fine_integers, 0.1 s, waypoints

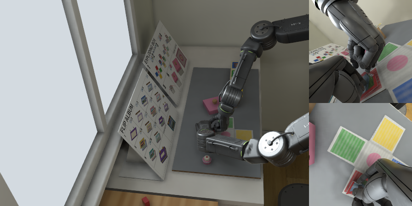R 556 -2 806, 81 -9 -58, -57 13 -81, 5, tips 13 30 104, 13 58 108, 5 37 56, -8 35 49, -18 34 45. L 570 21 780, 9 -41 -91, -20 89 -42, 0, tips 17 -37 67, 14 -42 105, 5 -37 63, -9 -34 55, -19 -32 50. Base. Camera 390 1156 1901, 26 -73 -63, -96 -25 -10
55594,-244,80554,-15076,17962,-8719,489,1267,2978,10408,1258,5755,10806,545,3699,5606,-805,3531,4934,-1829,3422,4502,57003,2112,78046,-3374,30080,-6602,0,1742,-3731,6724,1408,-4229,10515,511,-3679,6282,-860,-3359,5517,-1888,-3237,4998,0,0,0

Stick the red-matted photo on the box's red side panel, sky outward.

55595,-216,81480,-15078,17972,-8710,0,1275,2569,10404,1258,5455,10406,545,3699,5806,-805,3331,5234,-1829,3322,4802,56907,2150,77486,-3565,30083,-6480,0,1817,-3771,6802,1508,-3629,10315,513,-3678,6273,-861,-3293,5586,-1848,-3213,5057,-4,47,3
